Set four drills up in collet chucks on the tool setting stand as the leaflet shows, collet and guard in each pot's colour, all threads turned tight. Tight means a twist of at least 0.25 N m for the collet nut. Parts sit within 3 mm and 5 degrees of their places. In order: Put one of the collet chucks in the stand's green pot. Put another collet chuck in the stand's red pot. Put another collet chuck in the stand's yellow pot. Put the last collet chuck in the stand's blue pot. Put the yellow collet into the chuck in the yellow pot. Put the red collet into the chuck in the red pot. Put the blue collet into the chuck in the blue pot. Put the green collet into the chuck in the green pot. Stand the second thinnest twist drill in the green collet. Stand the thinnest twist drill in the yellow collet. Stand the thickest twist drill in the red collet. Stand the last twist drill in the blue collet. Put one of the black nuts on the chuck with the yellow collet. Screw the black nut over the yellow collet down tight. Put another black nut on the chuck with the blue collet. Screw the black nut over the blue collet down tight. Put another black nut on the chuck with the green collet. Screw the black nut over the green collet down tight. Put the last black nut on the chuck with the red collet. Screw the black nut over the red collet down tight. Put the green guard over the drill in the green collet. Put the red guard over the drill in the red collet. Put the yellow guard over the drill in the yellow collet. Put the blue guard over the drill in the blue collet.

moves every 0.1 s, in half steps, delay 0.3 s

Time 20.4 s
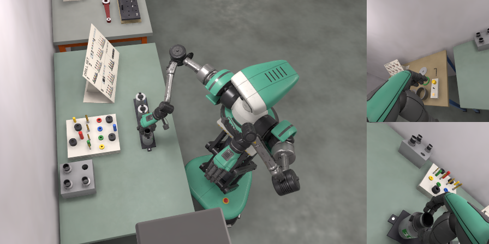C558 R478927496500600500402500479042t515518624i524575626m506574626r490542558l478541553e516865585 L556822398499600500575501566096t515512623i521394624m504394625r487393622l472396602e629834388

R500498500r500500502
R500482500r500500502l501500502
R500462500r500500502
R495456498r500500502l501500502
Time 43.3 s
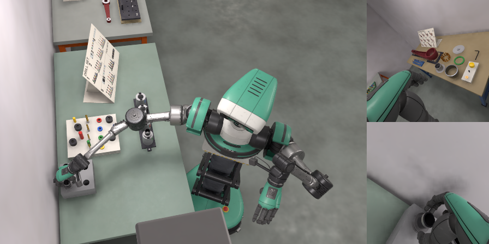C558 R380930415500600500402500480047t515516624i523578625m507577625r490540566l479539560e465871480 L594822358499600500531501595096t515512623i521394624m504394625r487393622l472396602e663834387

hold
Rt500504500i500495500m500495500
Rt500503500i500495500m500495500
Rt500503500i500495500m500495500
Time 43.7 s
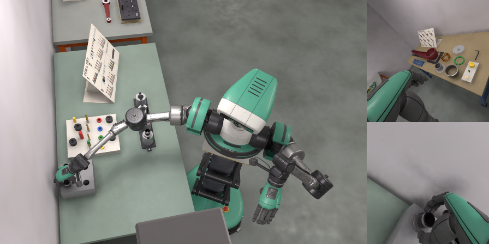C558 R380930415500600500402500480041t515519624i523575625m507574625r490540566l479539560e465871480 L594822358499600500531501595096t515512623i521394624m504394625r487393622l472396602e663834387

Rt500503500i500495500m500495500
Rt500504500i500495500m500495500
Rt500504500i500495500m500495500
Rt500501500i500499500m500499500
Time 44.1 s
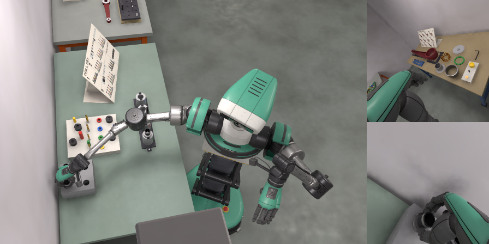C558 R380930415500600500402500480031t515523624i523569625m507568625r490540566l479539560e465871480 L594822358499600500531501595096t515512623i521394624m504394625r487393622l472396602e663834387

Rt500508498i500497498m499497498r500500499l500501499
Rt501515496i499493498m499493497r500500497l501500497
Rt502520494i499490497m499491496
Rt502518495r500500497l501500497
Rt502519495i498490497m500490496r500500497l501500497
Rm500490497
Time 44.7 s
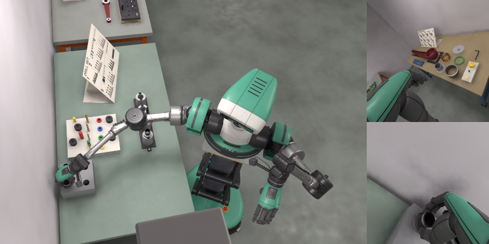C558 R380930415500600500402500480026t515526624i524566625m506566625r490540564l479539558e465871480 L594822358499600500531501595096t515512623i521394624m504394625r487393622l472396602e663834387

Rr500500497l500500498
R500494500l500500498
R500476500r500501497
R500454500l500501498
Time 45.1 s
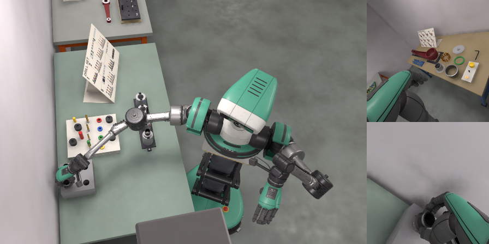C558 R380930415500600500402500480025t515526624i523566625m506565625r490540561l480539555e465871480 L594822358499600500531501595096t515512623i521394624m504394625r487393622l472396602e663834387

R501436502
R503426501r499501498
R503430501
R507440501500498500500t501519494r500501499l500501499
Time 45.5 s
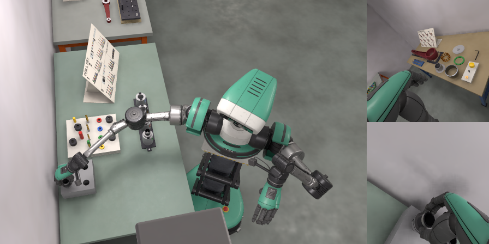C558 R379924415500600500402500480025t516526624i523566625m506565625r490541558l479540552e464869481 L594822358499600500531500595096t515512623i521394624m504394625r487393622l472396602e663834387

R530452497500490500500
R558460493500482500500r500502499
R582468491500476500500
R599472488500474500500
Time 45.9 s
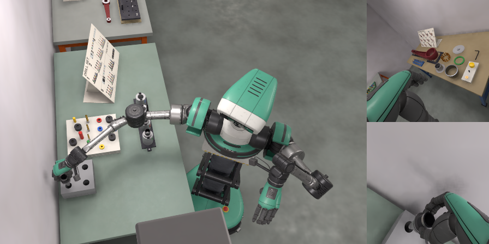C558 R381911415500600500402500478025t515526624i523566625m506565625r490542557l478541551e464866482 L594822358499600500531501595096t515512623i521394624m504394625r487393622l472396602e663834387

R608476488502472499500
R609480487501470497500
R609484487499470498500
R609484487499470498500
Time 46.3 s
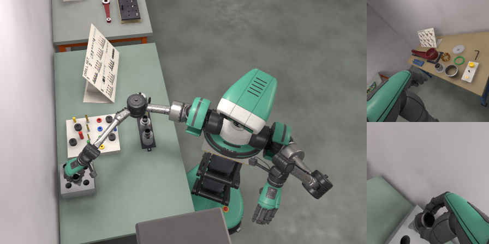C558 R399905413499600500408499461025t516526624i523566625m506565625r490543556l478541551e465864496 L594822358499600500531501595096t515512623i521394624m504394625r487393622l472396602e663834387

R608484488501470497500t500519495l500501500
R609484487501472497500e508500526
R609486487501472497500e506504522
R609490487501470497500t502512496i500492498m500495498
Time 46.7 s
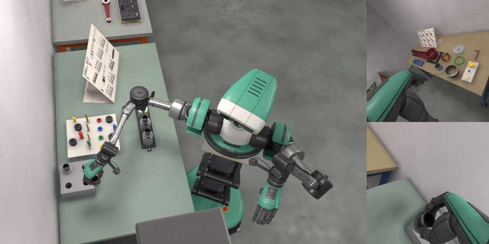C558 R423902411499600500419499442025t516526624i523566625m506565625r490543556l478541551e467861506 L594822358499600500531500595096t515512623i521394624m504394625r487393622l472396602e663834387

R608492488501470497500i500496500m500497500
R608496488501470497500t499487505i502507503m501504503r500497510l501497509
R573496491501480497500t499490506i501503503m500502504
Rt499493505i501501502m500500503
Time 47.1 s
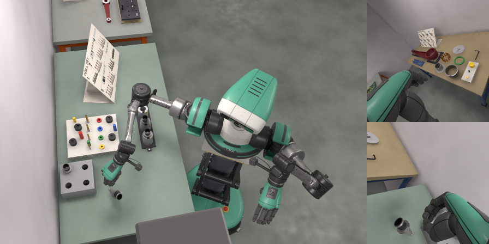C558 R446899408499600499433499426000t516545619i522556622m506555622r490543556l478542551e469861511 L594822358499600500531501595096t515512623i521394624m504394625r487393622l472396602e663834387

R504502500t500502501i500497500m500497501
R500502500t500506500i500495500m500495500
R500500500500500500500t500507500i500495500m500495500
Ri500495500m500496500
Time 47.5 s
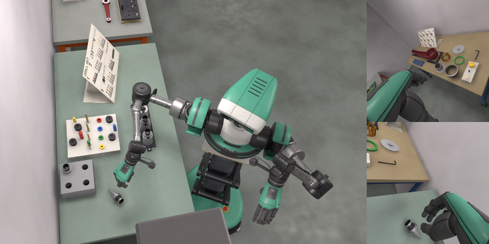C558 R458898407499600500442499419008t515535625i524558625m506556626r490540565l479539560e469861512 L594822358499600500531501595096t515512623i521394624m504394625r487393622l472396602e663834387

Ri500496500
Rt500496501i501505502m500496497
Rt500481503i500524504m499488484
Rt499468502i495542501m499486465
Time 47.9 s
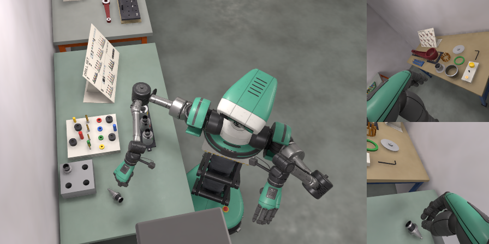C558 R458898407499600500442499419000t515541625i524553625m506552626r490540566l479539560e469861512 L594822358499600500531501595096t515512623i521394624m504394625r487393622l472396602e663834387

Rt501461499i493542497m500494458
Rt501463495m501504467
Ri495515495
Rt500487497
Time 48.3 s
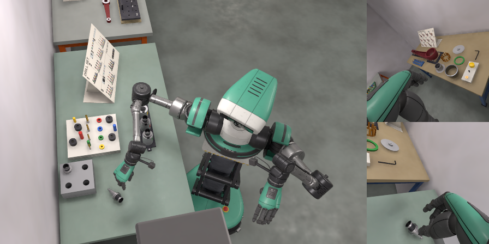C558 R458898407499600500442499419027t514519628i522584629m505537600r490540566l479539560e469861512 L594822358499600500531501595096t515512623i521394624m504394625r487393622l472396602e663834387

Rm500501498
Ri499501500
hold
hold
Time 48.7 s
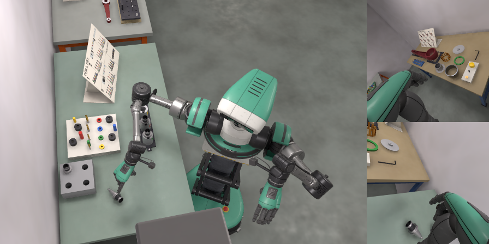C558 R458898407499600500442499419071t515488623i516605624m506543575r490540566l479539560e469861512 L594822358499600500531501595096t515512623i521394624m504394625r487393622l472396602e663834387

hold
R490518499500502500500t500502501i500497501
R480540497500504500500t500508501i500492501
R472564495500506500500t500512501i500489501
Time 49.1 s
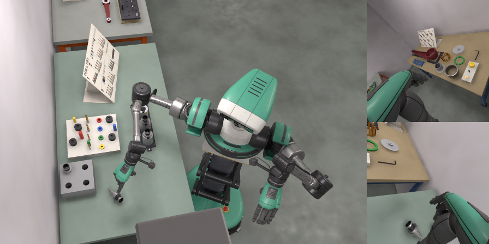C558 R458898407499600500442499419072t515488623i515606624m506544574r490540566l479539560e469861512 L594822358499600500531501595096t515512623i521394624m504394625r487393622l472396602e663834387

R464580493500508500500t500514501i500488501
R461590492500508500500i500487500
R462592494500508500500i500487500
R470586496498508501500t500502498i500489500
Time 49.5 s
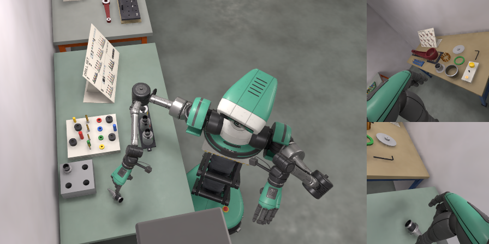C558 R454909406500600500439500421059t515496624i515595625m506544574r490540566l479539560e469861512 L594822358499600500531501595096t515512623i521394624m504394625r487393622l472396602e663834387

R477576497498508501500t500507499i500495500
R485558497t500510500i500496500
R493540499500504500500t500501500i500498500
R498520501t500504500i500492499m500500499r500500499l500500499
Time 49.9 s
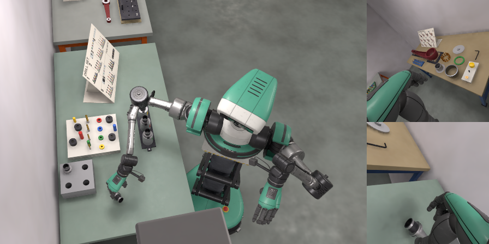C558 R446928404500600500434500425042t515505625i515581625m506544574r490540566l479539560e468863508 L594822358499600500531501595096t515512623i521394624m504394625r487393622l472396602e663834387

R500506500t500501500i500499500m501500500r500500501l501500500
Rt500504500m501500500l501500500
Rt499500500i500502500m500500501r500500501
Rt500507499i500493499m499500499r500500499l500500499
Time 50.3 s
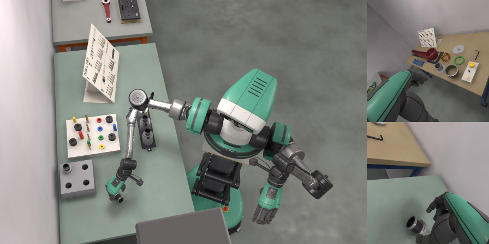C558 R445936404501600500432500426033t515511624i515575625m506544574r490540565l479539559e467864505 L594822358499600500531501595096t515512623i521394624m504394625r487393622l472396602e663834387

Rt500502500i500501500m499500500r500500499l499500500
Rt500505500i500497500
R499498503t500500501i500504500r500500501l500500501
Ri500502500
Rt500499500l501500500
hold
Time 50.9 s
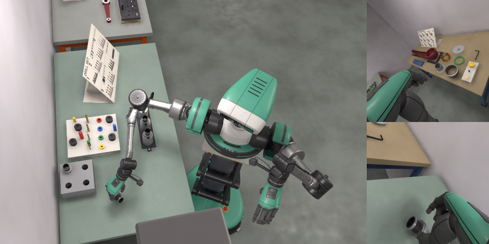C558 R445936404500600500432500426028t515516624i515575625m506544574r490540565l478539559e467864505 L594822358499600500531501595096t515512623i521394624m504394625r487393622l472396602e663834387

hold
R500514500
R502528499500498500500
R502534499
R502532499498498501500
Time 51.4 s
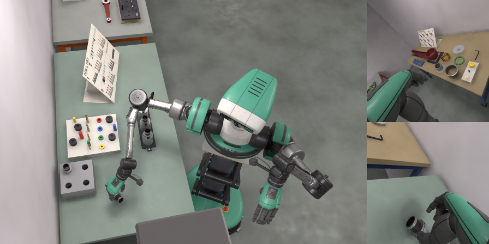C558 R445935404500600500432500426029t515517625i515577625m506544574r490540566l479539560e467864505 L594822358499600500531501595096t515512623i521394624m504394625r487393622l472396602e663834387

R501526502
R501520502
R500518500
R500518500
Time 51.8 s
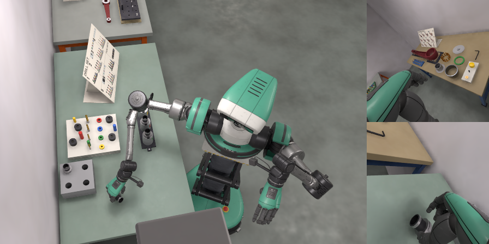C558 R445942404500600500433500425029t515516625i515577625m506544574r490540566l479539560e467865503 L594822358499600500531501595096t515512623i521394624m504394625r487393622l472396602e663834387

R500518500
R500516500
R500510500
hold
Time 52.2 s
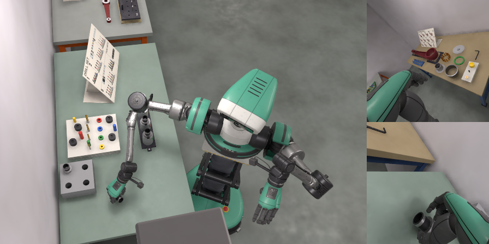C558 R445947404500600500433500425029t515516625i515577625m506544574r490540566l479539560e466866502 L594822358499600500531501595096t515512623i521394624m504394625r487393622l472396602e663834387

hold
Rt500504500i500498500
Rt500506500i500496500
hold
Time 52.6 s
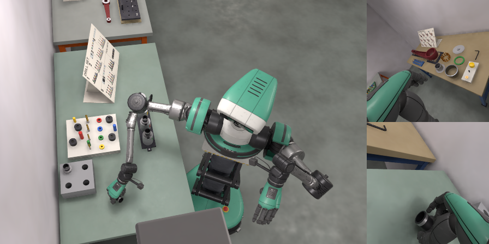C558 R445949404500600500433500425029t515516625i515577625m506544574r490540566l479539560e466867501 L594822358499600500531501595096t515512623i521394624m504394625r487393622l472396602e663834387

Rt500505500i500496500
Rt500504500i500496500
Rt500504500
Rt500499500i499496500
Ri499496500
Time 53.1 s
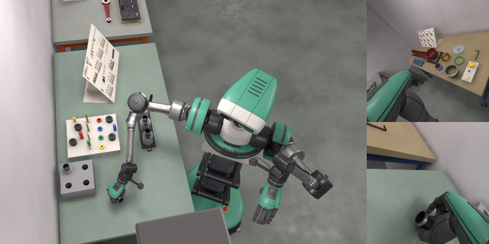C558 R445949404500600500433500425022t515522625i515573625m506544574r490540566l479539560e466867501 L594822358499600500531501595096t515512623i521394624m504394625r487393622l472396602e663834387

Rt500498500
Ri500496500
Ri500495500
hold
